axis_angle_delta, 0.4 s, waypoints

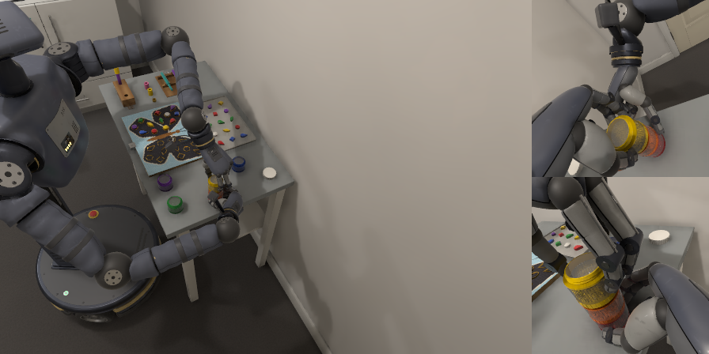R 549 -26 22, -54 54 -64, 71 71 0, 41, tips 16 16 124, 25 73 125, 6 71 125, -10 42 56, -22 42 51. L 540 -19 99, 4 3 -100, -71 70 -1, 41, tips 15 -17 124, 24 -73 125, 6 -73 125, -10 -43 56, -22 -42 50. Base. Camera 598 -685 1021, 9 60 -79, 99 0 11

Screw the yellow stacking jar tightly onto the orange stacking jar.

right position: 0.0 0.2 -0.1; rotation: 0.01 0.00 1.00 9.8; gripper: 2.6; thumb: 0.3 4.3 -1.4; index: -0.3 -2.3 -0.6; middle: -0.1 -2.2 -0.9; ring: 0.0 0.0 0.0; little: 0.0 0.0 0.0
left position: 0.2 0.0 -0.3; rotation: 0.01 0.00 -1.00 33.8; gripper: 2.7; thumb: 0.4 -4.3 -1.5; index: -0.3 2.1 -0.6; middle: 0.0 2.1 -0.8; ring: 0.0 0.0 0.0; little: 0.1 0.0 0.0
base: 0.0 0.0 0.0
